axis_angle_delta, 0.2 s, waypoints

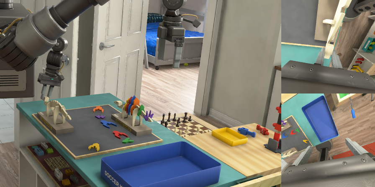R 567 -263 1263, 0 0 -100, 0 -100 0, 110. L 294 538 868, -23 -4 -97, -96 -18 23, 21. Camera -66 -1503 1577, 38 87 -30, 92 -37 9

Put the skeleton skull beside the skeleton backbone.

right position: -0.1 0.0 0.1; rotation: -0.09 -0.99 -0.14 0.1
left position: -0.3 0.0 0.0; rotation: 0.16 -0.99 0.00 8.0; gripper: 1.0
